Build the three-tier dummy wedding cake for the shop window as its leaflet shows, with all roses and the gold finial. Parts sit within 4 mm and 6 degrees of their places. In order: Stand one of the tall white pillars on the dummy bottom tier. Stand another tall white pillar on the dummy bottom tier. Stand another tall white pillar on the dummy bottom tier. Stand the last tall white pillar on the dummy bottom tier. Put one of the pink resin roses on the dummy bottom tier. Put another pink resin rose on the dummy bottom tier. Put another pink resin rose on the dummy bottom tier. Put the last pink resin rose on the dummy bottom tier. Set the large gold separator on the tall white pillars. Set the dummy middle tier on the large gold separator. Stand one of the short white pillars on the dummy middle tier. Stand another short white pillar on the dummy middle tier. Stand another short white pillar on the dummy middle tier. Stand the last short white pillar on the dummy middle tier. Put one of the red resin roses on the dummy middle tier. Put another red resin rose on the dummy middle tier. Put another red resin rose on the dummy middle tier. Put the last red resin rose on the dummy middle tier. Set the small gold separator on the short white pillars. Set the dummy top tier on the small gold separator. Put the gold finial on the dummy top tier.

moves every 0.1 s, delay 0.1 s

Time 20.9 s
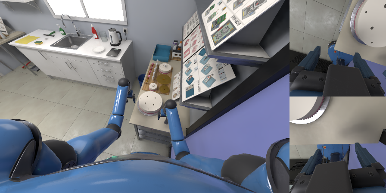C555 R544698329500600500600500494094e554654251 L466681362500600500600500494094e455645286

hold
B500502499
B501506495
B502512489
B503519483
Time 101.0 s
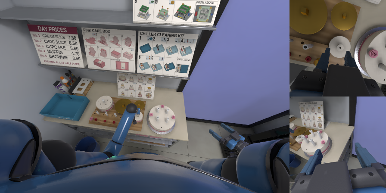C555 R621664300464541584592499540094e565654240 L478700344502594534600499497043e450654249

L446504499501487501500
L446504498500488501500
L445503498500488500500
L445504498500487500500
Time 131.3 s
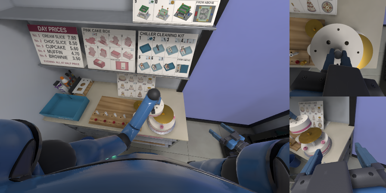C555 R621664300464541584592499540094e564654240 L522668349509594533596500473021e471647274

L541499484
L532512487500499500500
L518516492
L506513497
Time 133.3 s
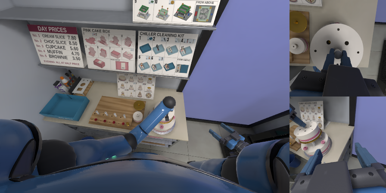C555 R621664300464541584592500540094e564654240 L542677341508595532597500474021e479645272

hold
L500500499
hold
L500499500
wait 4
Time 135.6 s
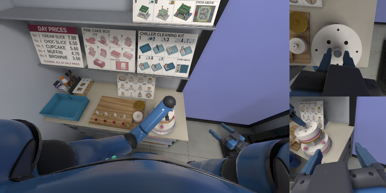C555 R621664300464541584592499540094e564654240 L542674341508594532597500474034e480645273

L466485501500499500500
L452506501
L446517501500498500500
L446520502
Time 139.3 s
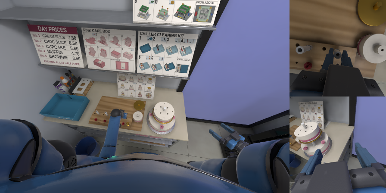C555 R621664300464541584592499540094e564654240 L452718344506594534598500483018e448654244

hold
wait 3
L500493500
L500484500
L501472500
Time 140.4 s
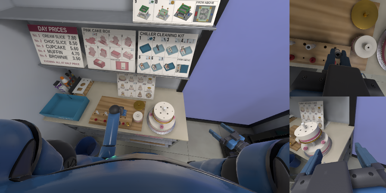C555 R621664300464541584592499540094e565654240 L456701344506594534598501482018e449654244

L547470502500506499500
L550473502500506499500
L551474503500505499500
L551474502500505500500
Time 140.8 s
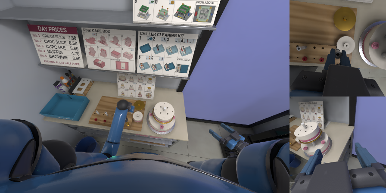C555 R621664300464541584592499540094e564654240 L474687344508594534597501475018e450654251

L551474502499506500500
L550475502499506500500
L550475502500505499500
L550474502500505499500
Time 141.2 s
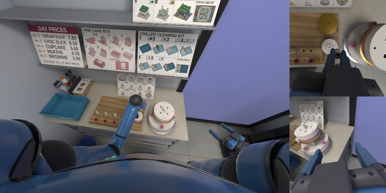C555 R621664300464541584592499540094e564654240 L497675345510594532595501468018e457653262

L550474502500505500500
L550474501500506500500
L549474501500506499500
L549474502500505499500
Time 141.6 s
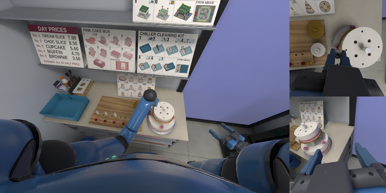C555 R621664300464541584592499540094e564654240 L519664346513594532592501460018e469648272

L550475502500505500500
L550479502500506500500
L548488501500506499500
L533511500
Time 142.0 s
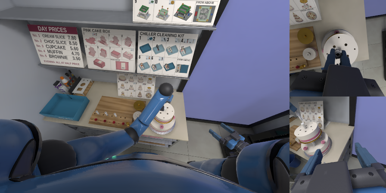C555 R621664300464541584592499540094e564654240 L541654347515594531588501453018e484640281

L515532500
L503532500
L498521500
L498510500
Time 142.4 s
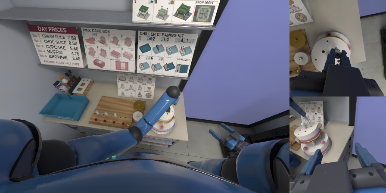C555 R621664300464541584592500540094e564654240 L550663347516594530587501450018e486639280

L499504500
hold
hold
L500504500
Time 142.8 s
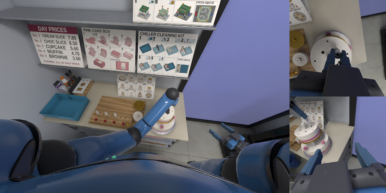C555 R621664300464541584592499540094e564654240 L550665347517594530587500450018e485640279

L499509500
L499515500
L499520500
L500519500
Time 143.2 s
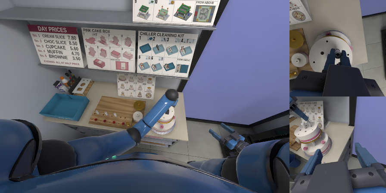C555 R621664300464541584592499540094e564654240 L550669347517594530587500451018e484640279

L500515500500500500513
L500509500
hold
hold
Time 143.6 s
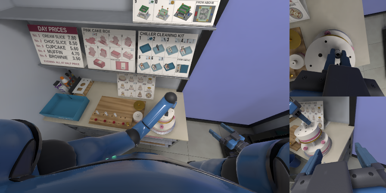C555 R621664300464541584592499540094e564654240 L550676347517594530587500451018e483641278

L500500500
hold
hold
hold
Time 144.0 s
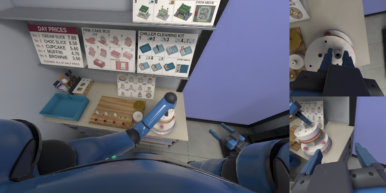C555 R621664300464541584592500540094e564654240 L550676347517594530587500451031e483641277

L500493499
L499485500
L495473500
L488466500
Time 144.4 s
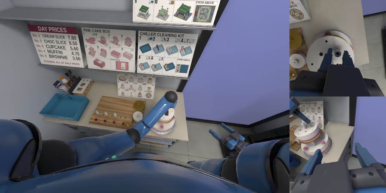C555 R621664300464541584592499540094e564654240 L550672347517594530587500450031e484641278

L472477500501501500500
L457495500502501499500
L449509500502501499500
L447514500502501499500
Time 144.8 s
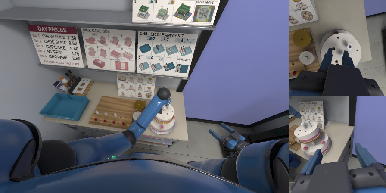C555 R621664300464540584592500540094e564654240 L535664347518593532586500450031e478644277

L448516500502501499500
L449516500502501499500
L450517500
L450517500501501499500
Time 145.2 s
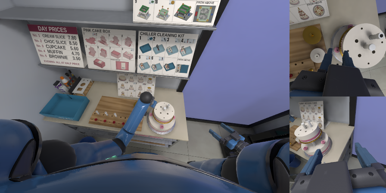C555 R621664300464541584592499540094e565654240 L513671347521592534585500448031e463651267

L449516500502501499500
L448516500502501499500
L449516500502501499500
L449516500
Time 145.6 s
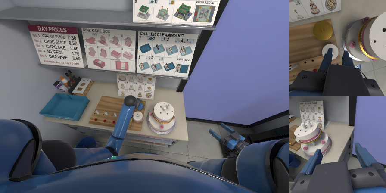C555 R621664300464540584592499540094e564654240 L490679347523591536584500446031e453654257

L449516500502500500500
L449516500502501499500
L450516500502501499500
L449517500502500500500
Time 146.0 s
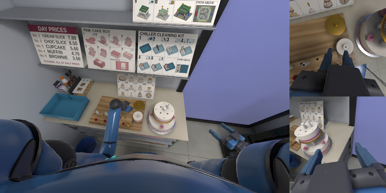C555 R621664300464540584592500540094e564654240 L468686347525589538584499445031e449654249

L449516500502500500500
L449516499502501499500
L449517500502501499500
L452519501502501499500
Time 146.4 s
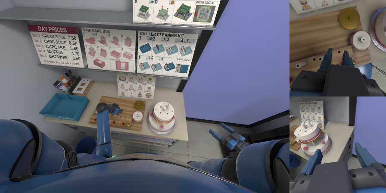C555 R621664300464540584592499540094e564654240 L445693347528587540583500444031e448655247

L461526500
L473531500
L486526500
L495517500
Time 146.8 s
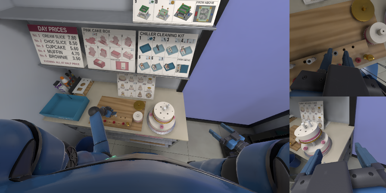C555 R621664300464541584592499540094e565654240 L430705347529586541582499443031e447654250

L499508500
hold
hold
hold
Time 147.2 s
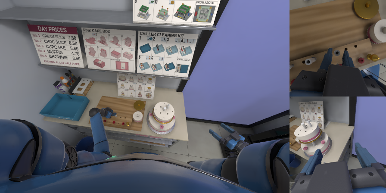C555 R621664300464541584592499540094e564654240 L429708347528587541582500443031e446654250

L500504500
L501510500
L501516500
L500519500
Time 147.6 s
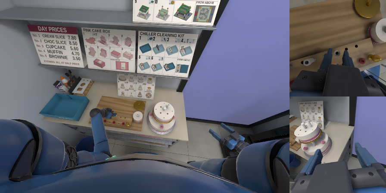C555 R621664300464541584592499540094e564654240 L430711347528587541582500443031e446654250

L500516500
L500511500
L500506500
hold
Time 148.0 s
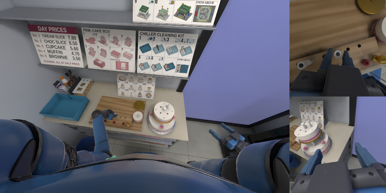C555 R621664300464541584592499540094e564654240 L430717347528587541582500443031e446654251

hold
L500499499500500500469
L500500499
L500500500
hold
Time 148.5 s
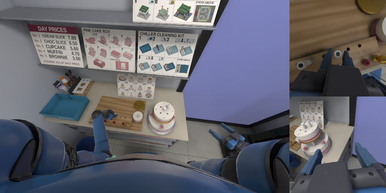C555 R621664300464541584592499540094e564654240 L430718347528587541582500443029e446654251

hold
hold
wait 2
L500494500
L500485500
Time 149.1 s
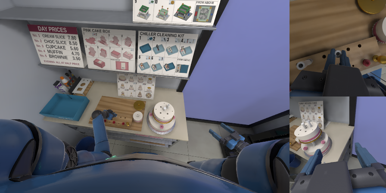C555 R621664300464541584592499540094e564654240 L430717347528587541582500443017e446654251

L502473500
L507464500
L515464500500503500500
L524469501500507500500
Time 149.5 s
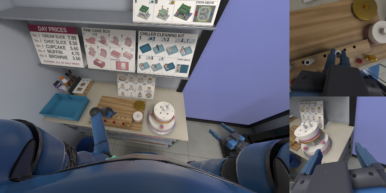C555 R621664300464541584592499540094e565654240 L432705347528587541582500443017e447654250

L532475501500512499500
L538480501500516499500
L544481501500517500500
L549479502500517500500
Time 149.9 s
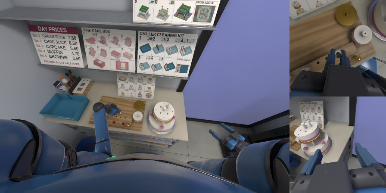C555 R621664300464541584592499540094e564654240 L447694347535587535570500428017e447654250

L551478502500518499500
L550478501500518499500
L550478501500517499500
L550478501500517499500
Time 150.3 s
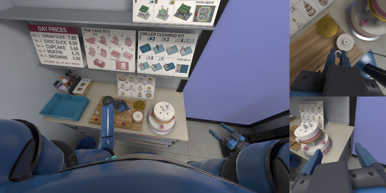C555 R621664300464541584592499540094e564654240 L469685348543587525549501413017e448654255

L550478501500518499500
L550478501500518500500
L550478501499517500500
L549478501499517499500
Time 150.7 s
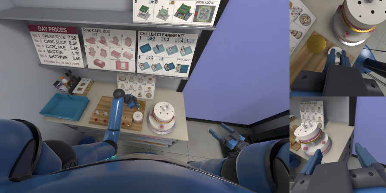C555 R621664300464541584592499540094e564654240 L491675348548587512524501403017e451652266

L549478501500517499500
L549478501500517500500
L549478500500518500500
L548478500500518499500
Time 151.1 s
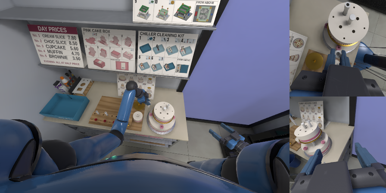C555 R621664300464541584592499540094e564654240 L513666349549587499498500400017e459648279

L543481500500517499500
L536486500500516500500
L530499500500512500500
L525511501500506499500
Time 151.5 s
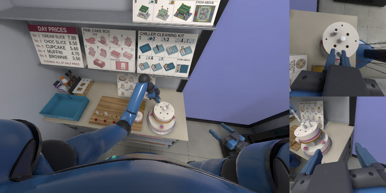C555 R621664300464541584592500540094e564654240 L530659349548587486473500404017e469640290

L514515501
L504513500501500500500
L500508500
L499503500500500500500
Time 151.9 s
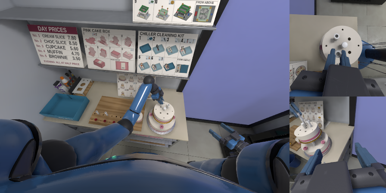C555 R621664300464541584592500540094e564654240 L536665349547587485469500405017e472639291

hold
hold
L500504500
L500509500
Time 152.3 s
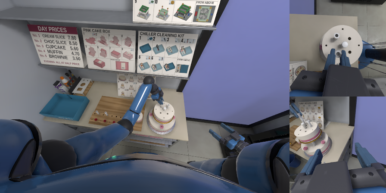C555 R621664300464541584592499540094e564654240 L536665349548587485469500405017e472639291

L500515500
L500519500
L500519499
L500515499500500500514
